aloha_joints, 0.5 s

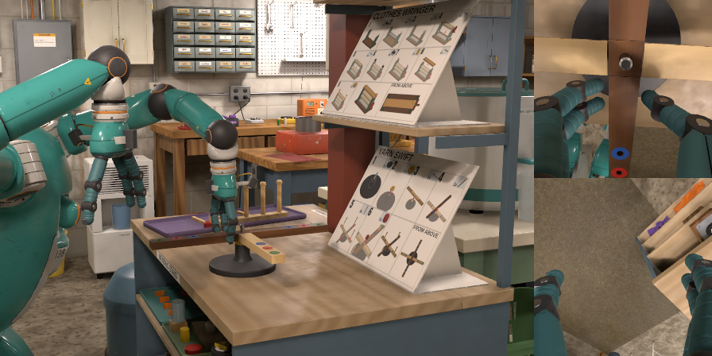R joints 134 129 -74 123 118 -114 -32, 288 -441 238, 0 0 -100, 49 87 -1, 126, tips 0 -75 146, 12 74 147, -12 74 147. L joints 138 30 -100 78 -66 76 -6, 521 -58 86, 3 3 -100, 21 -98 -2, 40, tips 0 29 145, 12 -28 147, -12 -28 146. Torso joints 369. Base. Camera 355 -1595 470, 17 97 -16, 99 -17 0
[2.404, 0.516, -1.739, 1.358, -1.156, 1.329, -0.112, 0.31, 0.000, 0.029, 0.145, 0.012, -0.028, 0.147, -0.012, -0.028, 0.146, 2.334, 2.250, -1.292, 2.149, 2.066, -1.982, -0.552, 1.00, 0.000, -0.075, 0.146, 0.012, 0.074, 0.147, -0.012, 0.074, 0.147, 0.369, 0.000, 0.000, 0.000]

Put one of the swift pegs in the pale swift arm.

[2.489, 0.616, -1.686, 1.419, -1.102, 1.427, -0.120, 0.31, 0.000, 0.028, 0.145, 0.012, -0.028, 0.147, -0.012, -0.027, 0.146, 2.334, 2.250, -1.291, 2.150, 2.067, -1.983, -0.551, 1.00, 0.000, -0.075, 0.146, 0.012, 0.074, 0.147, -0.012, 0.074, 0.147, 0.369, 0.000, 0.000, 0.000]
